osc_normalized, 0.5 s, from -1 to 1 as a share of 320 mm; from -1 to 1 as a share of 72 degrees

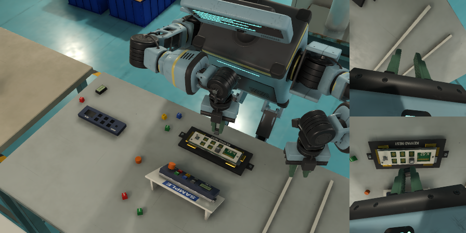R 427 54 129, 0 -1 -100, -20 98 -1, 13. L 452 339 129, -1 0 -100, -49 87 0, 30. Base. Camera 1125 365 1042, -55 -38 -75, -54 84 -3

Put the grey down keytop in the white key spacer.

[-0.041, 0.027, -0.217, -0.003, -0.004, -0.137, 0.85, 0.000, 0.000, 0.000, 0.000, 0.000, 0.000, 0.45, 0.000, 0.000, 0.000]
